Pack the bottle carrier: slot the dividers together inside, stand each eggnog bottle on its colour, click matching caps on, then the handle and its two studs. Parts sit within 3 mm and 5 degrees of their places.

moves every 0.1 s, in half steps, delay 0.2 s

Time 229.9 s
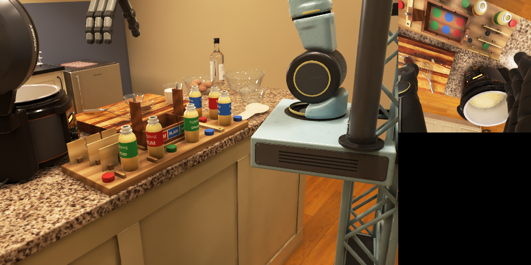C520 R439519527500600501460501408152t500408676i530590678m500590678r470590678e548428497

hold
R500488500t500503500i500497500m500497500r500497500
R500468500t500507500i500493500m500493500r500493500
R500448500500514500500t500510500i500490500m500490500r500490500
R496436497498534502500t500510499i500490499m500490499r500490499
R487438490498548502500t500509499i500490499m500490499r500490499
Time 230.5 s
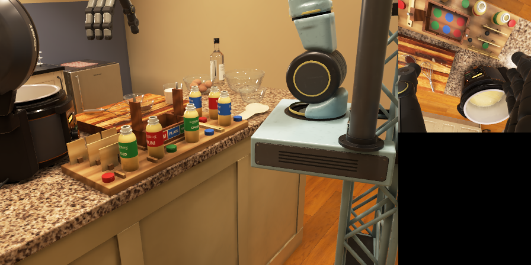C520 R439515527500600501459501409149t500413677i530585679m500585679r470585679e548427497

R475446482498552502500t500508500i500490500m500490500r500490500
R462474474498554500500t500507500i500490500m500490500r500490500
R454510470498554502500t500507500i500489500m500489500r500489500
R452540468498554502500t500507500i500488500m500488500r500488500
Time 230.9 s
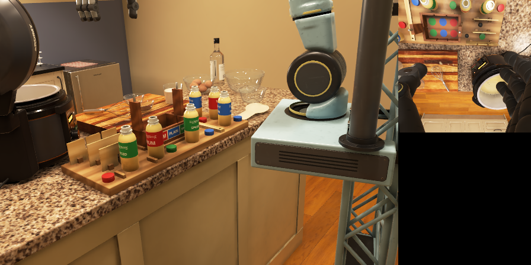C520 R436503524499600500431499427125t500423676i530572678m500572678r470572678e549427496

R456552469498554502500t500507499i500488500m500488500r500488500
R462556472497554504500t500508499i500489500m500489500r500489500
R466560474499554504500t500509500i500489500m500489500r500489500
R469562477499556504500t500509500i500489500m500489500r500489500
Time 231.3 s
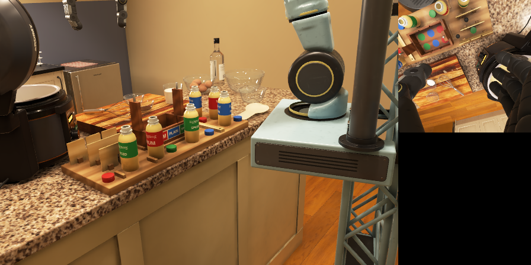C520 R426511518498600499409498459103t500431676i530558678m500558678r470558678e541429497

R469564477499554504500t500510500i500488500m500488500r500488500
R473566479499554504500t500511500i500488500m500488500r500488500
R477566482499554504500t500511500i500488500m500488500r500488500
R480570485499556504500t500510500i500488500m500488500r500488500
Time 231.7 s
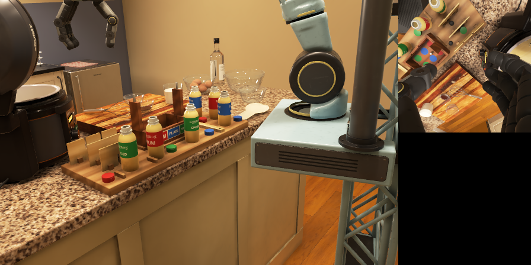C520 R419524513495600500400495497080t500441676i530544678m500544678r470544678e535431497

R482572487501554504500t500510500i500488500m500488500r500488500
R487574490502554502500t500511500i500488500m500488500r500488500
R491572492502554502500t500512500i500488500m500488500r500488500
R494576497502548502500t500512500i500495500m500495500r500495500
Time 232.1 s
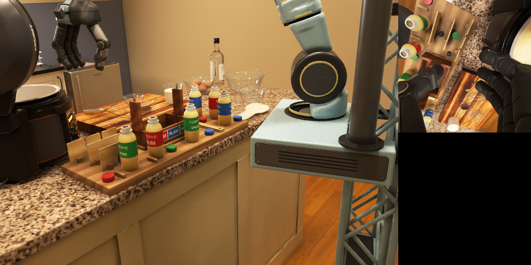C520 R415539510494600503407493536054t500453676i530530678m500530678r470530678e529433495

R498582498502536502500t500512500i500495500m500495500r500495500
R500588500502522502500t500512500i500497500m500497500r500497500
R500594498500510502500t500512500
R500594500t500504499i500497499m500497499r500497499
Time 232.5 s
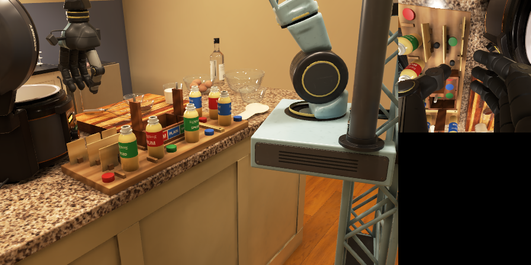C520 R414555509494600506422492562032t500466676i530522678m500522678r470522678e523436493

R502594502t500513495i500492497m500492497r500492497
R502580500t500502500i500499500m500499500r500499500
R502564500t500503501i500502501m500502501r500502501
R500538500t500500501i500501501m500501501r500501501
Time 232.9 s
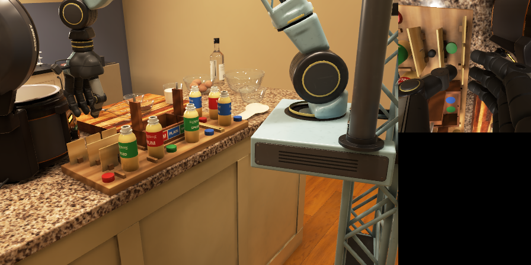C520 R414575509494600505424492564016t500477674i530516677m500516677r470516677e514440494

R502518500t500512496i500495498m500495498r500495498
Rt500499500i500501500m500501500r500501500
Rt500499501r500503501
hold
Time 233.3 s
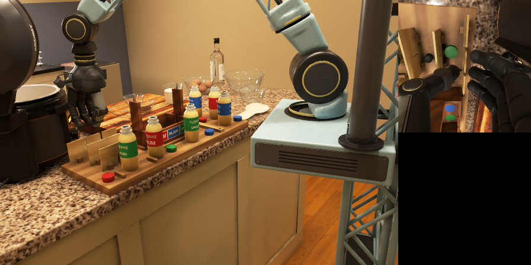C520 R414582509494600505424492564010t500482674i530515677m500515677r470515677e510443495

hold
R495506503
R493518507
R495548507
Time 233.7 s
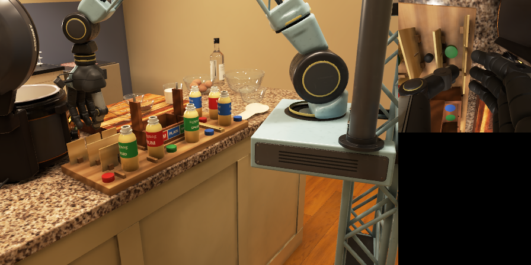C520 R414582509493600505424491564017t500479675i530519678m500519678r470519678e510443495

R499566504
R500550500
R500520500
hold
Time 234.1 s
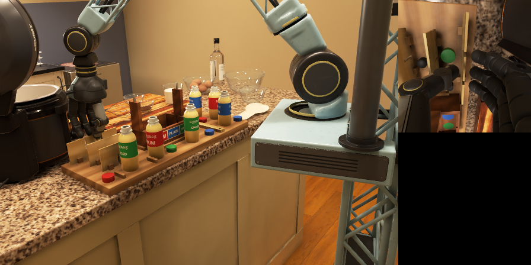C520 R413591510494600505424492564017t500479676i530519678m500519678r470519678e505446496

hold
Rt500501500i500499500m500499500r500498500
Rt500504500i500496500m500496500r500495500
R500500500r500495500
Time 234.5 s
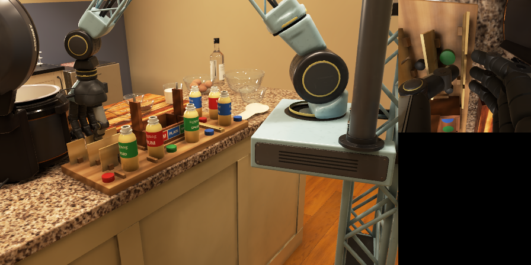C520 R413592510493600505424492564017t500479676i530519678m500519678r470519678e504447496

Rt500504501i500496501m500496501r500495500
Rt500504501i500496501m500496501r500495500
Rt500505500i500495500m500495500r500495500
Rt500506500i500494500m500494500r500495500
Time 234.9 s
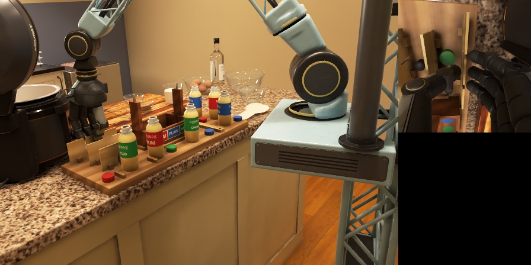C520 R413593510493600505424492564009t500482676i530515678m500515678r470514678e504447496

Rt500506500i500494500m500494500r500495500
Rt500501500i500499500m500499500r500499500
Rt500512494i500494497m500494497r500493497
Rt500524487i500488494m500488494r500487494
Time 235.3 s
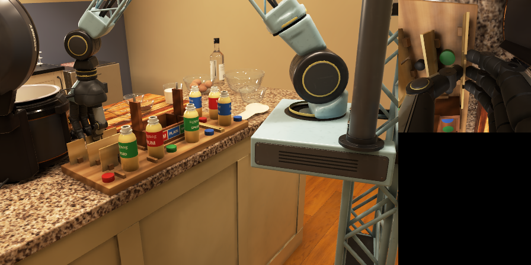C520 R413592510493600505424491564001t500486677i530510679m500510679r470510679e504447496

Rt500531481i500484492m500484492r500483492
Rr500483492
Rt500530482i500483492m500483492r500482491
R500496500
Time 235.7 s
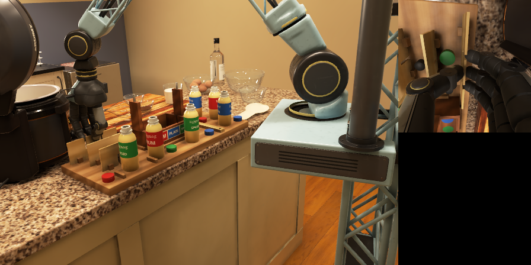C520 R413593510493600505424491564000t500488675i530509678m500509678r470509678e504447496

R500476500
R502450500500502500500
R504422501500504500500
R506404503500508500500
R515396510500510500500
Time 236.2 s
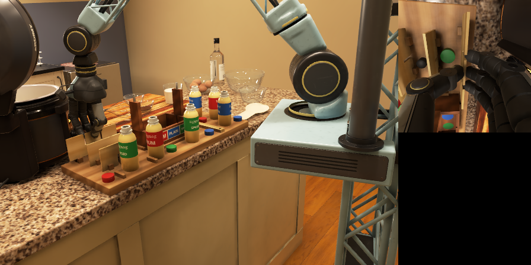C520 R413588510493600505424491564000t500488675i530509678m500509678r470509678e506445495

R529398519500512500500
R546406528500514498500
R559416536500514498500
R568428543500514498500
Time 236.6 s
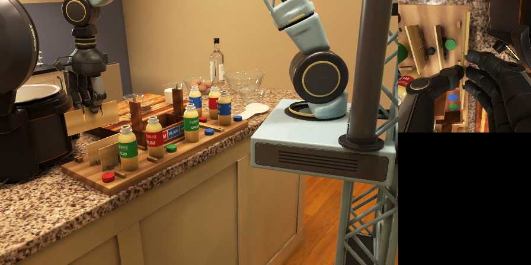C520 R417568512493600506428491569000t500488675i530509678m500509678r470509678e518438494

R575436549500514500500
R581446551500514500500
R584452554500514498500
R586460554500514498500
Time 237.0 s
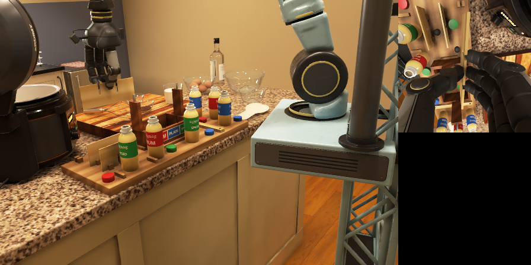C520 R430552520494600507436491576000t500488675i530509678m500509678r470509678e535431493

R586470554500514498500
R588490555500514498500
R585516552500514498500
R566554541500514498500
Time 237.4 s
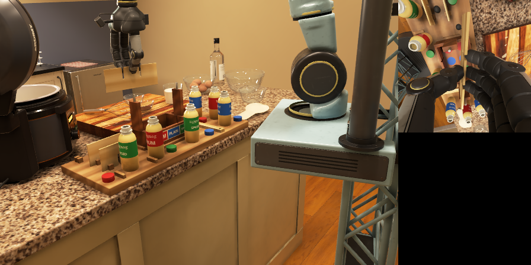C520 R448544531494600507444491582000t500488675i530509678m500509678r470509678e551427492

R542582527500512498500
R520602513500508498500
R507602505
R504586501500502500500
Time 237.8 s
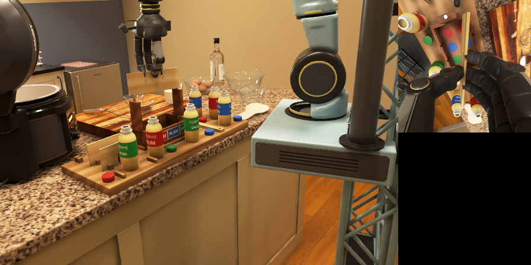C520 R462553540495600508452491587000t500488675i530509678m500509678r470509678e555426493

R500566500500500500500
R500542500502486500500
R500526500502470500500
R500512500500464502500
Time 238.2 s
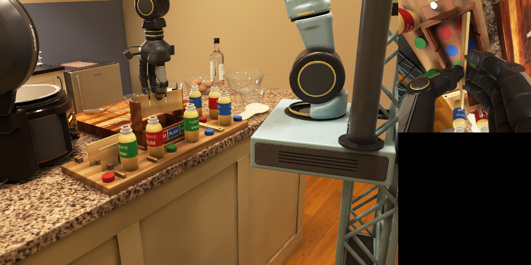C520 R462571541496600507453492588000t500488675i530509678m500509678r470509678e545428496

R500506500500468500500
R500504500500472500500
R500502500500476500500
R502502500500484500500
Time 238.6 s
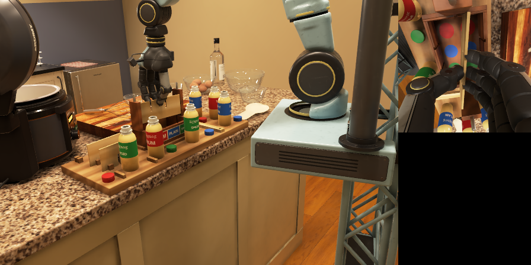C520 R462575541495600507435491576000t500488675i530509678m500509678r470509678e543429498

R502500500500494500500
R500500500
hold
hold
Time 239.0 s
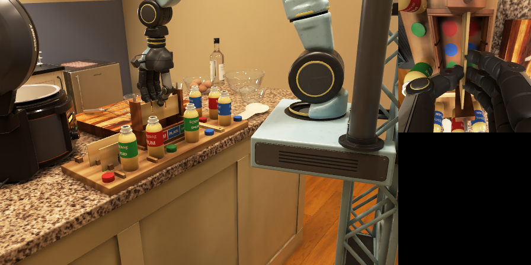C520 R462575541494600506427491567000t500488675i530509678m500509678r470509678e543429499

R500502500502494502500
R502506500503490505500
R502506500502492502500
R500506500
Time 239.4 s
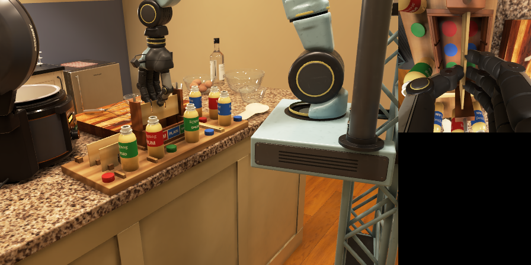C520 R462575541493600507426491566000t500488675i530509678m500509678r470509678e543429499

R498514502
R500522500
R502516500
R502510500
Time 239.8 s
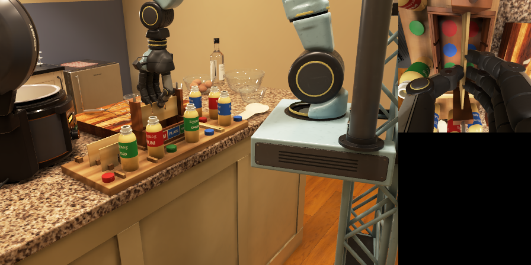C520 R462577541492599507424489564000t500488675i530509678m500509678r470509678e543429499

hold
hold
R502524502498500502500
R502542502497498504500
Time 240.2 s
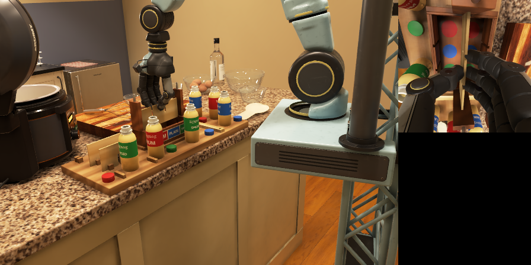C520 R462579541492599507423489563000t500488675i530509678m500509678r470509678e542429499

R502556502
R502558500
R502552500
R502542500t500523488i500487494m500487494r500487494
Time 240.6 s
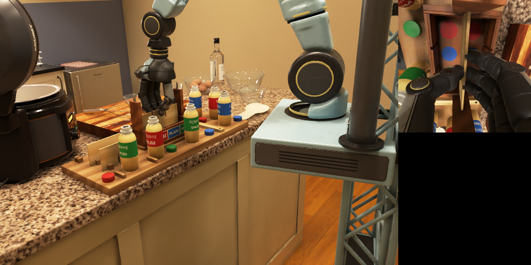C520 R462585541491599506423489563000t500488675i530509678m500509678r470508677e538431502

R500518500t500508496i500495498m500495498r500495498
R502502500t500499500i500501500m500500501r500500501
Rm500501500r500501500
Rt500499500i500501500
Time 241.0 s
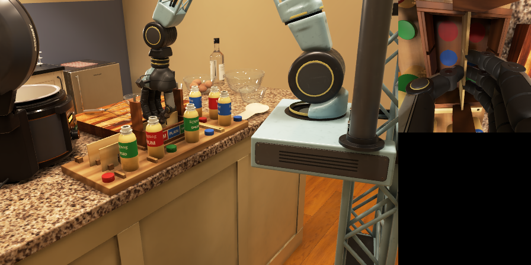C520 R462591541490599506423489563000t500488675i530510678m500509678r470509677e533433504

Ri500501500m500501499r500501499
Rt500498500i500503500m500503500r500502500
Rt500495500i500506500m500506500r500506500
Rt500493500i500505500r500506500
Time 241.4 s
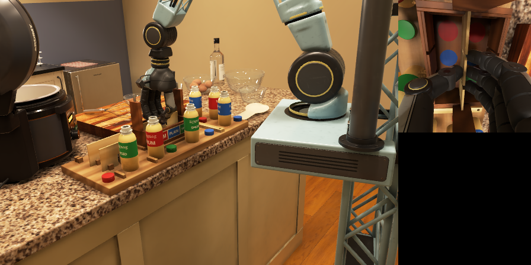C520 R462591541490599506423489563002t500486675i530511678m500511678r470511678e533433504

Rt500496500
hold
Rt500499500i500502500m500502500r500502500
R500494500t500498500i500503500m500503500r500503500
